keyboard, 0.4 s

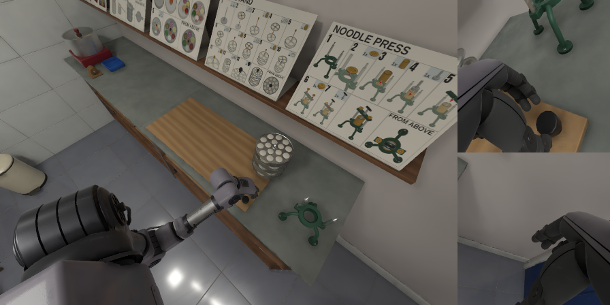R 478 567 -134, 7 99 -11, 89 -1 45, 96, tips 15 -12 123, 26 105 124, 5 106 125, -16 106 122, -40 102 103. L 79 785 270, 0 100 -1, -98 0 -20, 43, tips 15 -19 124, 23 -77 125, 5 -77 125, -11 -40 66, -27 -38 59. Base. Head 56 57. Camera 850, 0 84 55, 100 0 0

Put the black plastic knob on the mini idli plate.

L> f17 s4 thumb 0 2 0
